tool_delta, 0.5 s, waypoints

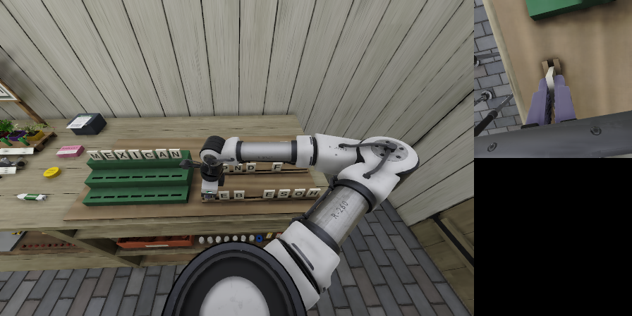R -106 533 308, -20 98 -2, -4 1 100, 6. Base. Camera 595, 0 74 67, 100 0 0

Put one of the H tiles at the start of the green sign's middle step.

R513501469500500500494
